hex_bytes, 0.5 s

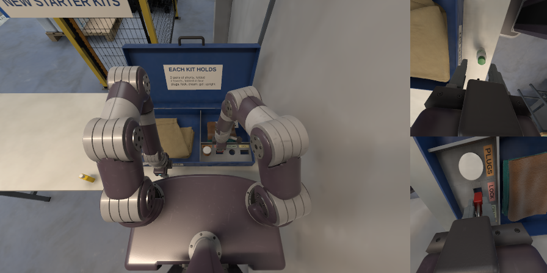R 84 857 379, 0 100 -1, 0 1 100, 19. L -193 798 231, 1 100 0, 0 0 -100, 51. Base. Head 0 62. Camera 1753, 0 88 47, 100 0 0

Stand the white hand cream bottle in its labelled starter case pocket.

8137FF85D800800800E147948AA853800800800754800800800800800
